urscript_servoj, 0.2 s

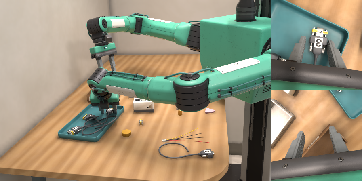R joints 109 74 -97 110 112 -92 -65, 494 -376 142, -5 25 -97, 98 21 1, 50. L joints 85 -5 -90 63 113 -69 -60, 565 -237 19, -29 -46 -84, -85 53 0, 43. Torso joints 470. Base. Camera 1000 885 557, -42 -83 -36, -88 47 -7
servoj([1.8968, 1.2859, -1.6963, 1.9218, 1.9470, -1.5996, -1.1262]) # right
rq_move(139) # right
servoj([1.4795, -0.0851, -1.5794, 1.1008, 1.9749, -1.2067, -1.0471]) # left
rq_move(155) # left
set_torso([0.470])
set_base([0.000, 0.000, 0.0000])

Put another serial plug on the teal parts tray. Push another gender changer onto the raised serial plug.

servoj([1.8967, 1.2871, -1.6959, 1.9215, 1.9480, -1.6004, -1.1274]) # right
rq_move(146) # right
servoj([1.4919, -0.0796, -1.5696, 1.1131, 1.9730, -1.2113, -1.0374]) # left
rq_move(139) # left
set_base([0.000, 0.000, 0.0003])
